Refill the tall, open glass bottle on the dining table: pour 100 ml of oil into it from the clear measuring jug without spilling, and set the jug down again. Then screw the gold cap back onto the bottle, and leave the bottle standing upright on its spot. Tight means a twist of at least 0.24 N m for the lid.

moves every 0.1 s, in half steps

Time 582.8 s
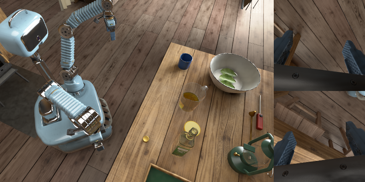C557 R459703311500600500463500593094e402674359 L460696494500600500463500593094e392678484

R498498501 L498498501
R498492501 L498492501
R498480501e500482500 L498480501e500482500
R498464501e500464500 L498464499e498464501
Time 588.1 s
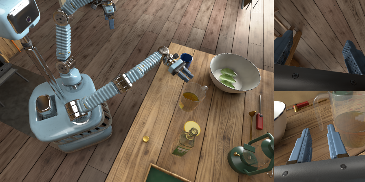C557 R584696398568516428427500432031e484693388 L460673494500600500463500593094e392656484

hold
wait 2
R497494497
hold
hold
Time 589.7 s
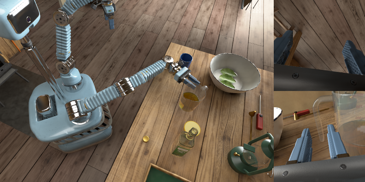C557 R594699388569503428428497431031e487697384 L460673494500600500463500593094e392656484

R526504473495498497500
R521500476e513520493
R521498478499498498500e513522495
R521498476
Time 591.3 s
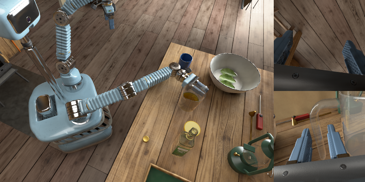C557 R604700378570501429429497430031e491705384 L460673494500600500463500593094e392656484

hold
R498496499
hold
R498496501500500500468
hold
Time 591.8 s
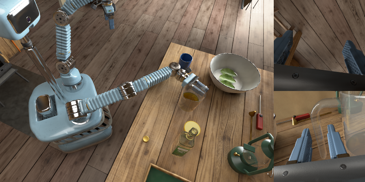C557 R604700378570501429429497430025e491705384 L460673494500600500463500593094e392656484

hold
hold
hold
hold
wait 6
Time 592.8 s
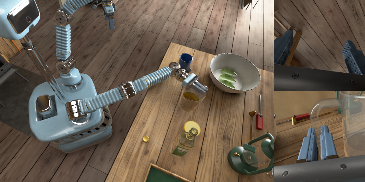C557 R604700378570501428428497430012e491706384 L460673494500600500463500593094e392656484

R496496499
R489496507
R483494513
R477490516
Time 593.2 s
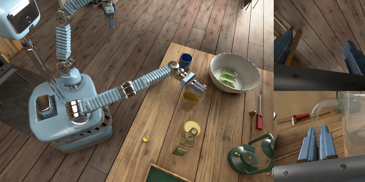C557 R601700380569501428428497431010e491704384 L460673494500600500463500593094e392656484

R475484515
R473470509
R470458504
R467452500
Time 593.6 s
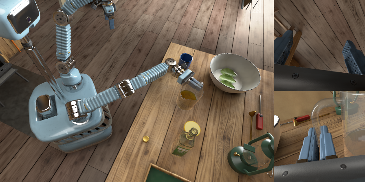C557 R596695382570501429429499430010e488697381 L460673494500600500463500593094e392656484

R469454500
R477464500
R484474500
hold
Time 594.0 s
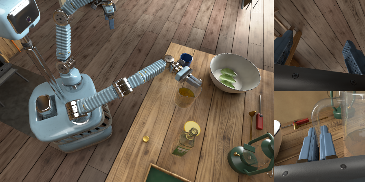C557 R592689382570501429429499430010e485691379 L460673494500600500463500593094e392656484

R495490497497500503500
R498494499495500503500
hold
L499498498499498498500
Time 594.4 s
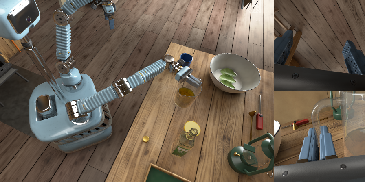C557 R592688382570501429429497430010e485690378 L460673494500600500463500593094e392656484

R497486497498498501500 L505498488497492497500
R496476491500496500500 L514498476492486494500
R496466485501494498500e494488479 L527500460485476490500
R495458481503492495500e493482473 L536502447479466485500
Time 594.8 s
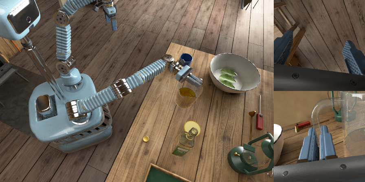C557 R592684380572501431431501428010e483688376 L465674488506600493451509586094e392656484

R496448476503490495500e486476469 L544502433475458484500
R494438470504490493500e481470466 L551500425469452483500
R494432469506488492500e478470464 L554500422465450484500
R493430467508488492500 L554498422463450485500
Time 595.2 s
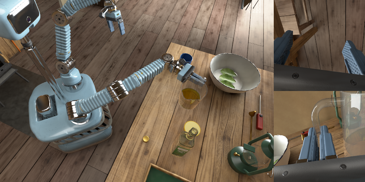C557 R591672374578500437438510422010e479682368 L476675472522594476427533560094e391655483

R493428465508486492500 L553498420460452488500
R492428463508486490500 L553498420456454491500
R492428463508486490500 L555498419455454493500
R492430463508488492500 L554498422453456494500
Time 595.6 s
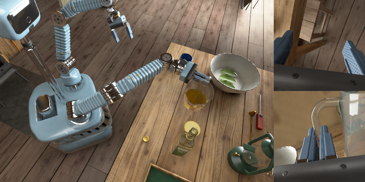C557 R591658366584498446447521418010e473675360 L488675455538583459415549520094e390655482

R492430463508488492500 L554498424451458496500
R492432463508486492500 L552496424450460499500
R494432460509486494500 L552496422449462501500
R494432460509488494500 L552494424447466502500
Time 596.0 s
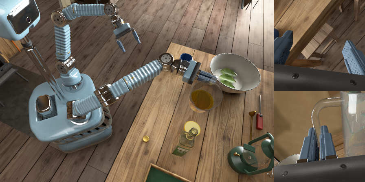C557 R590645357589497454457532415010e468672354 L499675438552565445415548477094e391655481

R492436463510490491500 L552494424445468502500
R491444465510492491500 L552496424443470505500
R486452469510496491500 L551494425442474507500
R483460474511498493500 L549494427442476507500
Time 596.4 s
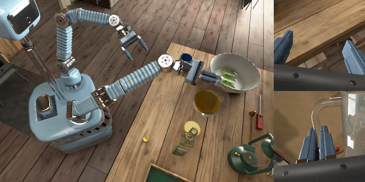C557 R588635350591496458464543417010e466670352 L511674422562543434421527444094e395655479

R481464476512500491500 L551494427440480509500
R479464475514500490500 L551494427439482510500
R481466474514500490500e494498485 L549494427439486510500
R481466474512500491500e496500486 L549494427439490510500
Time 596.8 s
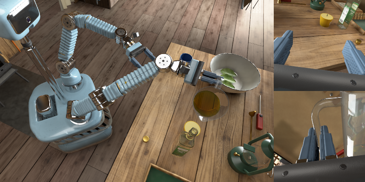C557 R585629344591494458468555423010e464669349 L522674405567517428428492431094e406658478

R482468478512500491500 L550494429439492512500e580538504
R483470482510500491500 L548494432439496512500e582542491
R485474483508502492500 L546492432439500512500
R489480488505502495500 L547492436441502511500
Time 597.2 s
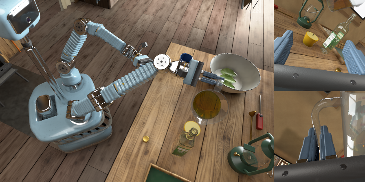C557 R583624340590493457471564428010e462668348 L532674390568492427432456441094e422666476

R493488496 L541492444446502508500
L531492455456504505500
L521494470468504504500
L514496482480502503500
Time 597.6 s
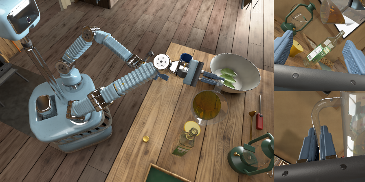C557 R582624340590493457471564429010e462668348 L539673382567475430433438458094e434674468

L504494491
hold
L496496501499500498500
hold
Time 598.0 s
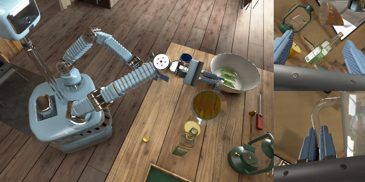C557 R582624340590492457471564429010e462668348 L539673381567474430433437460094e435675467

hold
hold
hold
L496494501
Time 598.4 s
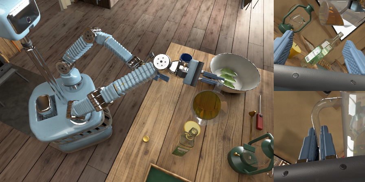C557 R582624340590492457471564429010e462668348 L539673381567474430433437460094e435675467

R495492503 L494490502
hold
hold
hold
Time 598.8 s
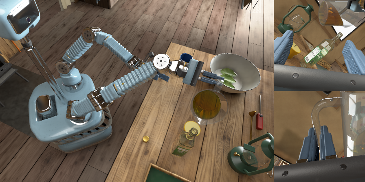C557 R582623340590492457471564429010e462668348 L539672381567474430433437460094e435675467

hold
hold
hold
hold
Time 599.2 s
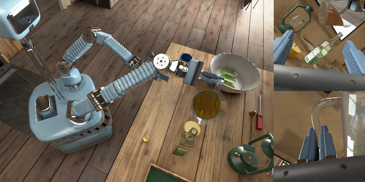C557 R582623340590492457471564429010e462668348 L539672381567474430433437460094e435675467

hold
hold
hold
R492494492501500498500
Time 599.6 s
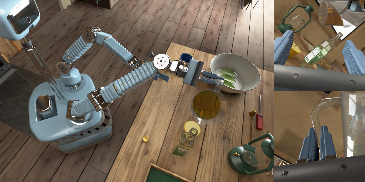C557 R582623340590492457471564429010e462668348 L539672381567474430433437460094e435675467

R489492480505500495500
R486492479507500494500
R488494485507500494500
R489496488507500496500
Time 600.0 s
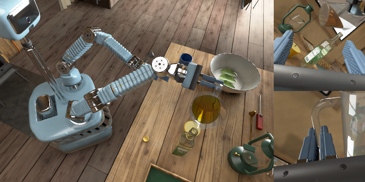C557 R580623336590491456475570434010e459667345 L539672381567474430433437460094e435675467

R491498490505502497500
R492492492505502495500
R493488496505500495500
R491486496505500495500
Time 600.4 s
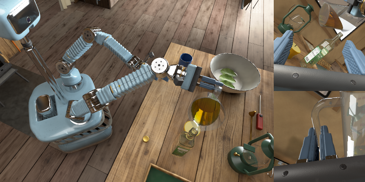C557 R579623334589491455477575438010e458666345 L539672381567474430433437460094e435675467

R493484496505500497500
R493484496505500497500
R493486498505500495500
R493488498
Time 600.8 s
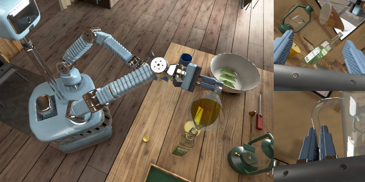C557 R578621333589490455479578441010e458666345 L539672381567474430433437460094e435675467

R496490499501500498500
R496490499
R496490499501500498500
R496490499
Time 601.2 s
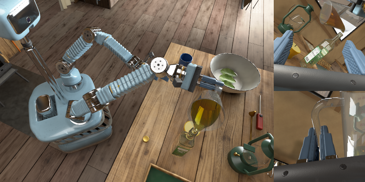C557 R578620332589490455480580443010e458666345 L539672381567474430433437460094e435675467

hold
R496492501500500500500
hold
R494492502
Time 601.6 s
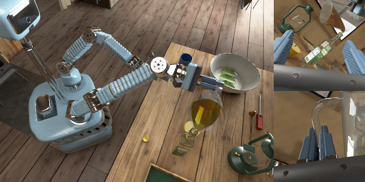C557 R578620332589490455480580444010e459667345 L539672381567474430433437460094e435675467

R496492501
R496492501499500498500
hold
R496492501
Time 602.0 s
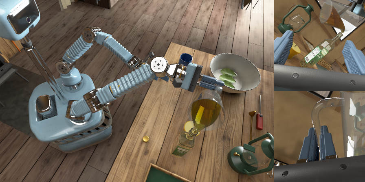C557 R578620332589490455480581444010e459667345 L539672381567474430433437460094e435675467

R496492499
hold
hold
R496492501
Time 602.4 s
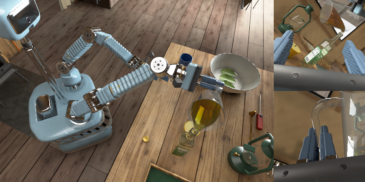C557 R578620332589490455480581444010e459667345 L539672381567474430433437460094e435675467

R496492501499500498500
hold
R494492502
hold
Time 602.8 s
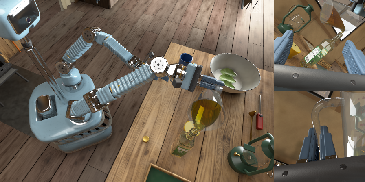C557 R578619332588490455481581445010e459667345 L539672381567474430433437460094e435675467

R496492501500500500500
hold
hold
R496492499
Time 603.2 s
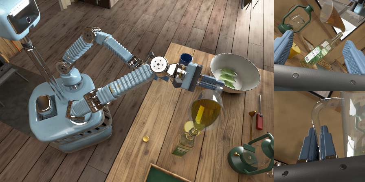C557 R578619332589490454481581445010e459667345 L539672381567474430433437460094e435675467

R496492499499500498500
hold
hold
hold
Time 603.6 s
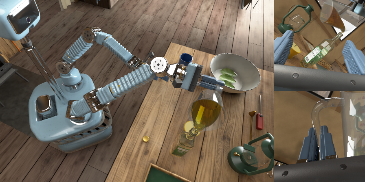C557 R578619332588490454481582446010e459667345 L539672381567474430433437460094e435675467

R494492502
hold
R496492501499500498500
hold
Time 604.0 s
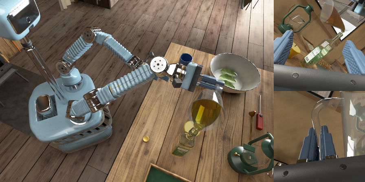C557 R578619332588490454482582446010e459667345 L539672381567474430433437460094e435675467

R496492499500500500500
hold
hold
R496494501499500498500
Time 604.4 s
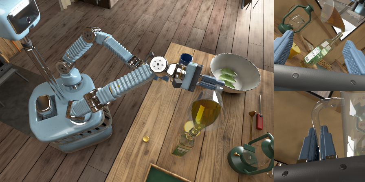C557 R578618331588490454482582447010e459667345 L539672381567474430433437460094e435675467

hold
hold
hold
R496492501
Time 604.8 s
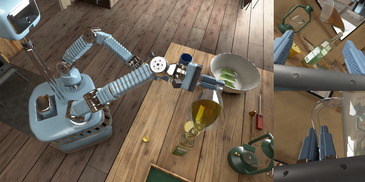C557 R578618331588490454482583447010e459667345 L539672381567474430433437460094e435675467

R496492501500500500500
hold
R496494501499500498500
R496492499
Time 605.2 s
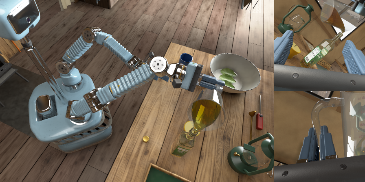C557 R578618331588490454483583447010e459667345 L539672381567474430433437460094e435675467

hold
R497498503496500501500
R498502507495500503500
R500506508491500504500
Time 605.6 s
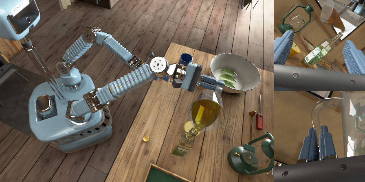C557 R578619332588490454481582446010e459667345 L539672381567474430433437460094e435675467

R500508508489500505500
R502508508489500505500
R500504508491500504500
R500502508493498504500
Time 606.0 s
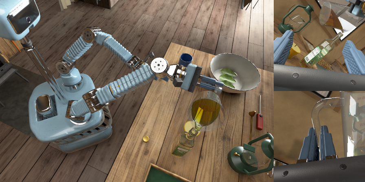C557 R579622333589490455478577440009e458666345 L539672381567474430433437460094e435675467

R497500505
R497498503
hold
hold
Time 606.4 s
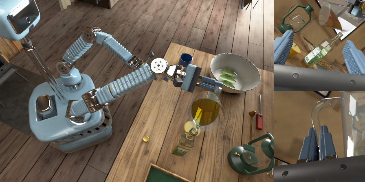C557 R579622333589491456478577440009e457666344 L539672381567474430433437460094e435675467

hold
hold
hold
hold
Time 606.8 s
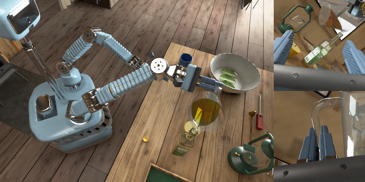C557 R579622333589491456478577440009e457666344 L539672381567474430433437460094e435675467

hold
hold
hold
hold
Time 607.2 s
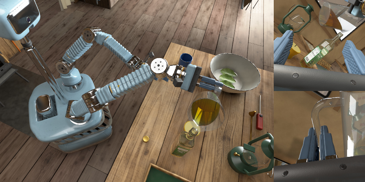C557 R579622333589491456478577440009e457666344 L539672381567474430433437460094e435675467

hold
hold
hold
hold
